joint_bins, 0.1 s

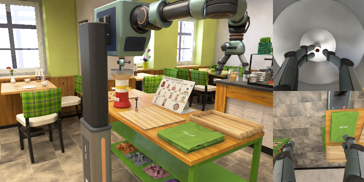R joints -3 93 119 91 -86 -61, 392 -429 440, 0 0 -100, 0 100 0, 126, tips 0 -75 146, 12 74 147, -12 74 147. L joints 13 64 63 60 -89 45, 416 681 301, 2 2 -100, -36 -93 -3, 20, tips 0 19 145, 12 -18 146, -12 -17 145. Torso joints 932. Base. Camera -482 -1002 562, 52 83 -21, 85 -53 0

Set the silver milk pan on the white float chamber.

126 131 128 130 131 128 255 128 128 128 128 128 128 128 128 128 121 138 143 139 125 140 70 128 128 128 128 128 128 128 128 128 128 128 128 128
